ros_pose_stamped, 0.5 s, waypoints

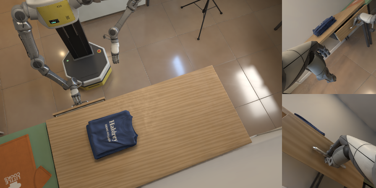R 669 -103 710, 89 0 -46, 46 0 89, 0, tips 17 40 134, 23 50 133, 6 49 132, -11 52 129. L 404 314 831, 17 -4 -98, -95 26 -17, 79, tips 11 -3 134, 25 -99 135, 7 -99 135, -11 -99 131. Base. Camera 1333 218 2459, -31 11 -94, 34 94 0
right_pose: {position: {x: 0.6685, y: -0.1029, z: 0.7101}, orientation: {x: 0.604, y: 0.604, z: 0.369, w: 0.367}}
right_gripper: {position: 0.0000}
right_thumb: {thumb_x: 0.0168, thumb_y: 0.0398, thumb_z: 0.1337}
right_index: {index_x: 0.0230, index_y: 0.0499, index_z: 0.1333}
right_middle: {middle_x: 0.0063, middle_y: 0.0485, middle_z: 0.1324}
right_ring: {ring_x: -0.0111, ring_y: 0.0521, ring_z: 0.1294}
left_pose: {position: {x: 0.4041, y: 0.3142, z: 0.8313}, orientation: {x: -0.604, y: 0.792, z: -0.068, w: 0.054}}
left_gripper: {position: 0.0794}
left_thumb: {thumb_x: 0.0108, thumb_y: -0.0031, thumb_z: 0.1342}
left_index: {index_x: 0.0250, index_y: -0.0986, index_z: 0.1353}
left_middle: {middle_x: 0.0068, middle_y: -0.0988, middle_z: 0.1352}
left_ring: {ring_x: -0.0112, ring_y: -0.0992, ring_z: 0.1312}
base: {forward: 0.0000, left: 0.0000, turn_left: 0.000}

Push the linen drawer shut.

right_pose: {position: {x: 0.6902, y: -0.1033, z: 0.7119}, orientation: {x: 0.605, y: 0.605, z: 0.367, w: 0.365}}
right_thumb: {thumb_x: 0.0168, thumb_y: 0.0677, thumb_z: 0.1222}
right_index: {index_x: 0.0215, index_y: 0.0406, index_z: 0.1287}
right_middle: {middle_x: 0.0061, middle_y: 0.0467, middle_z: 0.1313}
right_ring: {ring_x: -0.0110, ring_y: 0.0517, ring_z: 0.1292}
left_pose: {position: {x: 0.4037, y: 0.3141, z: 0.8316}, orientation: {x: -0.604, y: 0.792, z: -0.068, w: 0.054}}
left_index: {index_x: 0.0250, index_y: -0.0987, index_z: 0.1353}
left_middle: {middle_x: 0.0068, middle_y: -0.0989, middle_z: 0.1352}
left_ring: {ring_x: -0.0111, ring_y: -0.0989, ring_z: 0.1312}
